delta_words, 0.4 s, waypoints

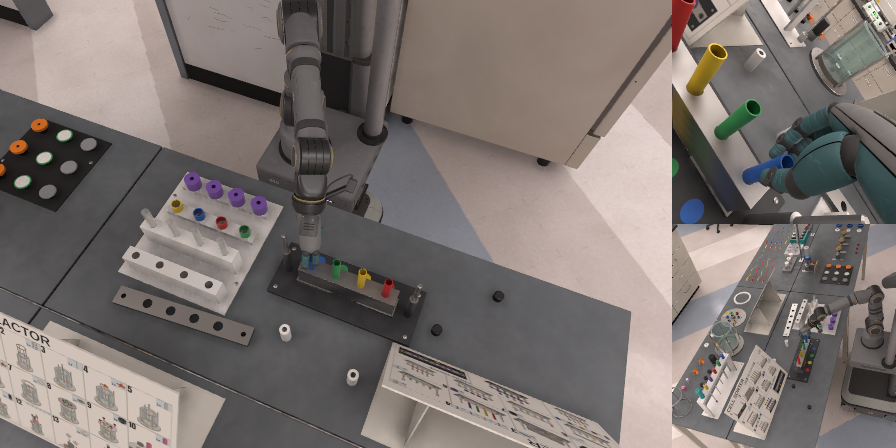R -31 867 431, -2 100 4, -10 4 -99, 10, tips 14 30 105, 19 52 104, 3 52 103. Base. Camera 990, 2 86 50, 100 -2 0

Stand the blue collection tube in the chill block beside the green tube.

R up 11 near 1 open 7t500496500i500504500m500503500
